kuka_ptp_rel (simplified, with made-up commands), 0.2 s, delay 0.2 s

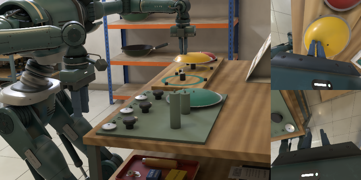R joints 68 87 -67 119 -91 92 -148, 351 -399 115, 1 -1 -100, -1 -100 1, 29. L joints 92 83 -94 93 -90 88 -79, 407 502 101, 0 0 -100, 100 1 0, 7. Torso joints 323. Base. Camera 872 -1310 461, -35 89 -28, 93 35 -6

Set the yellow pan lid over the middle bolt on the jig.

L: PTP_REL {A1 -0.12, A2 -0.05, A3 -0.06, A4 -0.09, A5 -0.01, A6 -0.17, A7 -0.04}
L: GRIP(0.1)
